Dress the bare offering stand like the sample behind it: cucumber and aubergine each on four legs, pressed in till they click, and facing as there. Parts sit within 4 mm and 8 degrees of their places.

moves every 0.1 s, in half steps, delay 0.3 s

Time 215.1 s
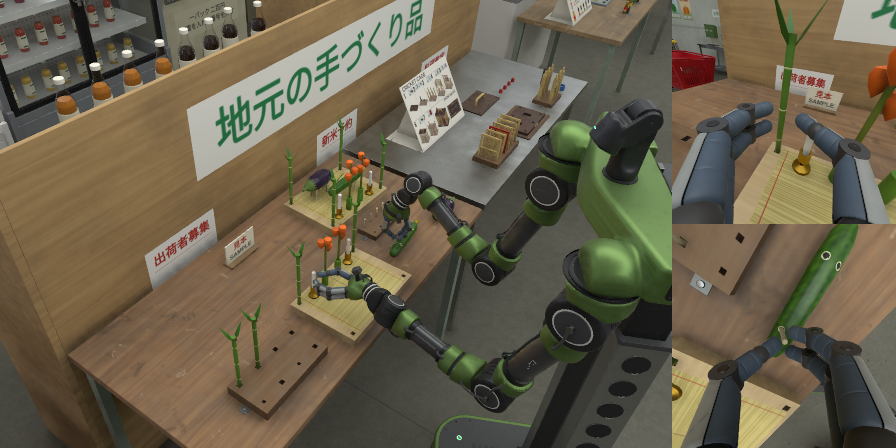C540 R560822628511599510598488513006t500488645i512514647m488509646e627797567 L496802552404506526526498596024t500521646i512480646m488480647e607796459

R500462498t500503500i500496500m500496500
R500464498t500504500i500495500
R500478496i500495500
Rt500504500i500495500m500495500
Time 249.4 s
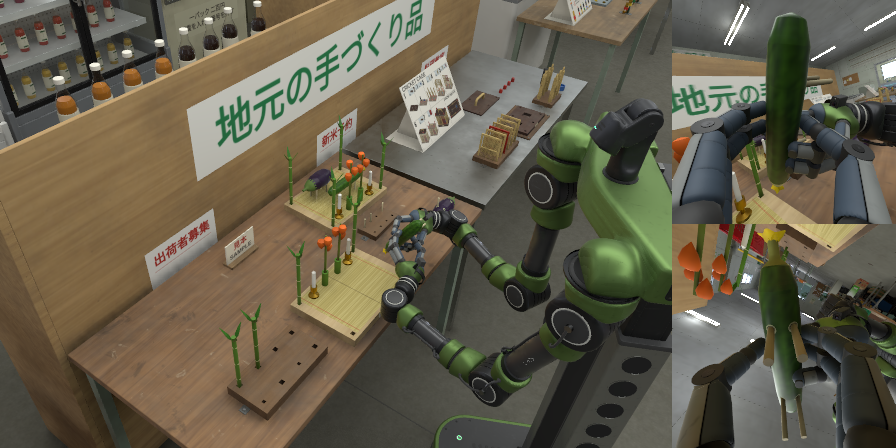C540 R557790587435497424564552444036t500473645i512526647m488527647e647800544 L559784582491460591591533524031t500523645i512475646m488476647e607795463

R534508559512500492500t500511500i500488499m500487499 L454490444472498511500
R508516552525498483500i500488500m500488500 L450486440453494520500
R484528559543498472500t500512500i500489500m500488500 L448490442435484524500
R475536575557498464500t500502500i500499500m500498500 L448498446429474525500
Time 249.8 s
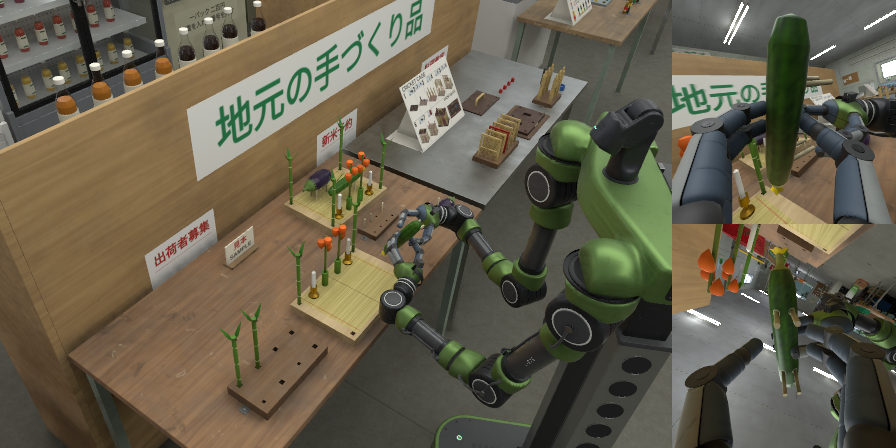C540 R564790596435497424564552443046t500469645i512531646m488532647e645800548 L557784579491461592591534523031t500523645i512475646m488476647e606795462

R473540597566498456500t500507498i500494499m500494498 L446502446429464527500
R474540611568498452500t500501500i500498500m500499500 L444504448431458527500
R476536623568500450500t500507498i500495499m500494499 L440502450435452528500
R477530631568500448500t500500501i500498501m500499501 L438504454437450530500
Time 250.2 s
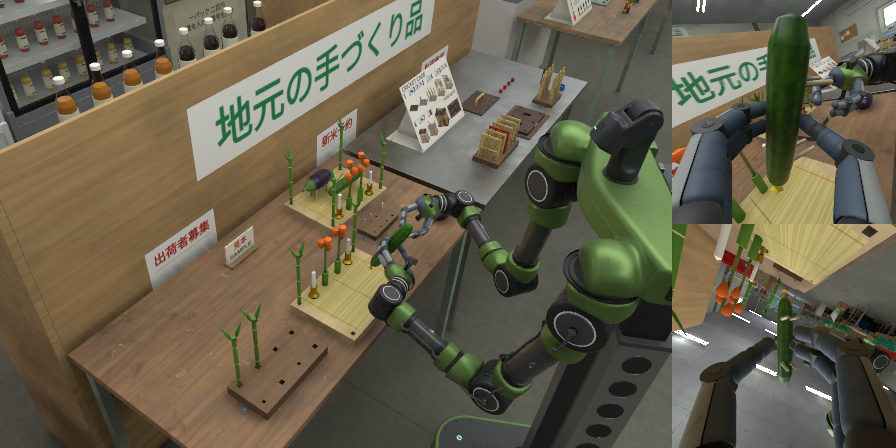C540 R564795606437521425572553455019t500482645i512518646m488517647e641800559 L549783570488491599585551515031t500523645i512475646m488476647e606796458

R477524639568502448500t500502499i500498499m500498499 L435508468439450534500
R473516643566502446500t500507497i500493498m500494498 L433516486437454536500
R469512645566502444500t500501500i500499500m500499500 L429536517429464537500
R465510643564502442500t500504499i500496499m500496499 L427556543423474533500
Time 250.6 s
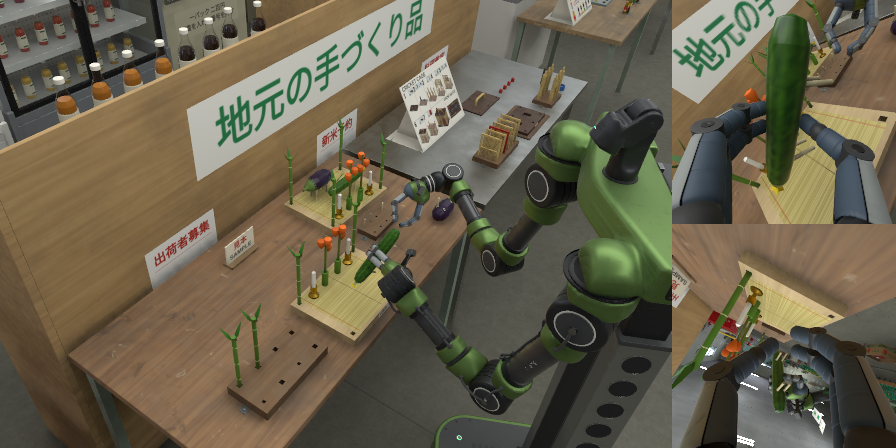C540 R560803627450564441586544474011t500486644i512515646m488514646e634795577 L538786562462524589571569512031t500523645i512475646m488476647e606796458

R463512639562502442500t500507498i500494498m500494498 L436574556425488525500
R465516629560502444500t500496502i500502501m500503501 L448580556432500514500
R472516607552502450500 L467580541450506506500
R481514583543504460500 L483576527468506501500
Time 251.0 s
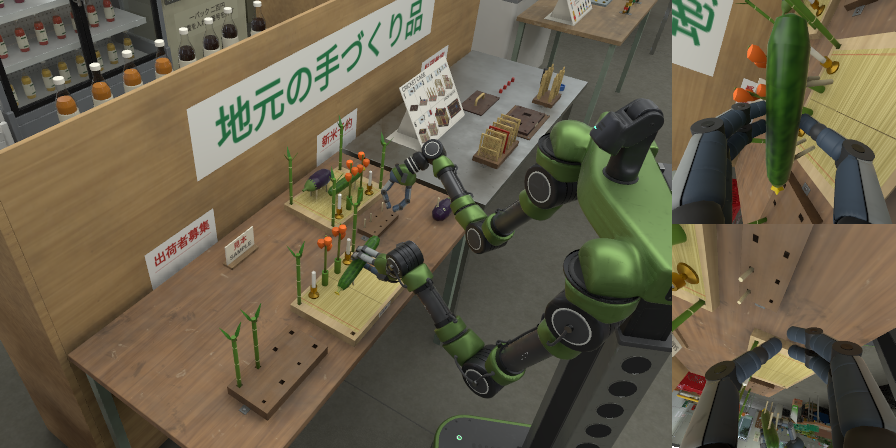C540 R556807652476593471597521486006t500489643i512512645m488511645e623786592 L525791562437544564554584496031t500523645i512475646m488476647e602791469

R492508548527504475500 L494572510484504501500t500484495i500513496
L502564504
L504544500
hold
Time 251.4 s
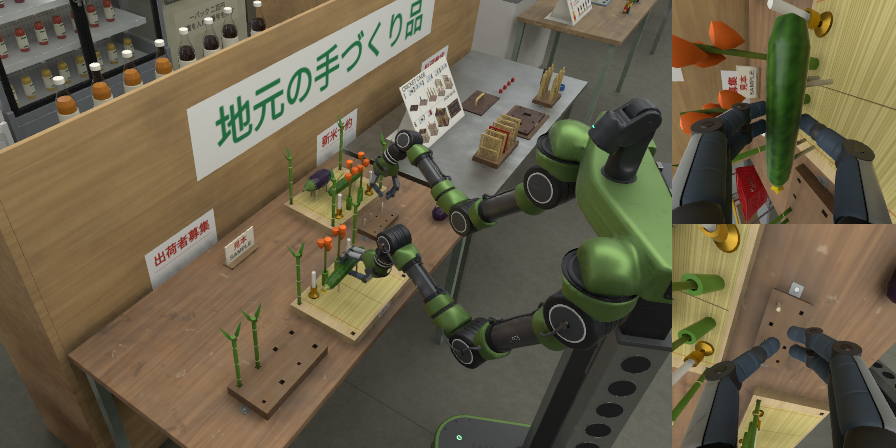C540 R551810673506600500599494488010t500486645i512513646m488513646e611777600 L517805569433558547548582469031t500523645i512475646m488476647e596784482

L502504498
hold
hold
hold
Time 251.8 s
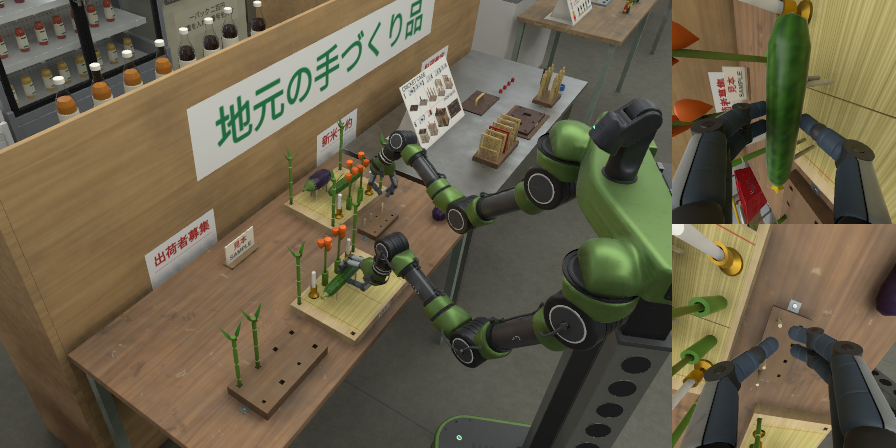C540 R551811676511599506598490486011t500485645i512513646m488514646e609776601 L517814570433559546548581466031t500524645i512476646m488476647e596784482

hold
L502504498500498504500
L502512498500498506500
R502498498 L502516498500498506500
L502512498
L502506498
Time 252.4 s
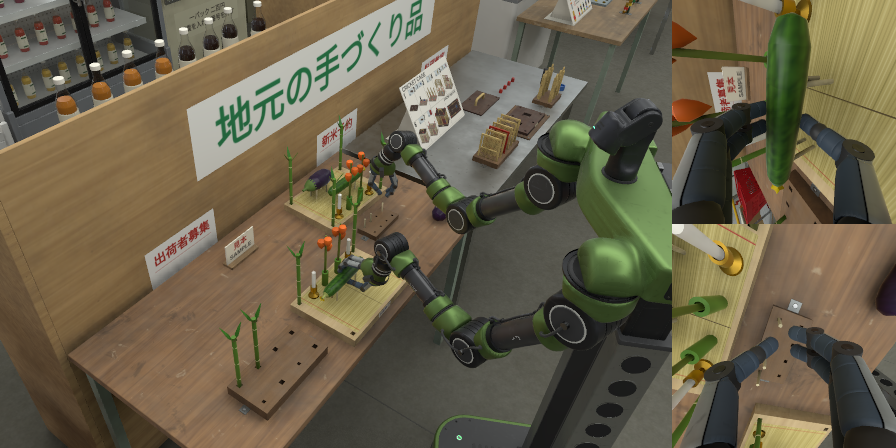C540 R551811676511599506598490486011t500485645i512513646m488514646e609776601 L517814570433558546548581466031t500524645i512476646m488476647e596784482

L502504498t500488497i500510498m500511497
L502502498t500496499i500503499m500504499
L502502498t500501500i500499500m500499500
Lt500502500i500498500m500498500
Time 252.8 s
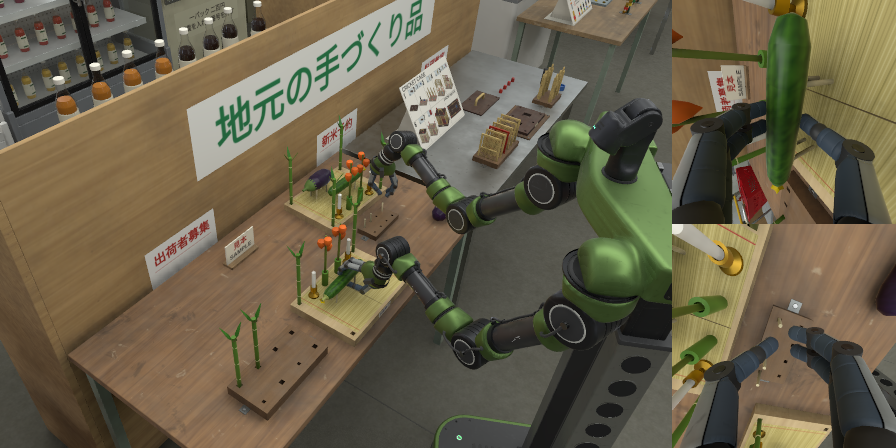C540 R551811676511599506598490486011t500485645i512513646m488514646e609776601 L517817570431557545546582467031t500524645i512476646m488476647e597785481

Lt500503500i500497500m500497500
Lt500504500i500496500m500496500
Lt500508500i500492500m500492500
Lm500494500
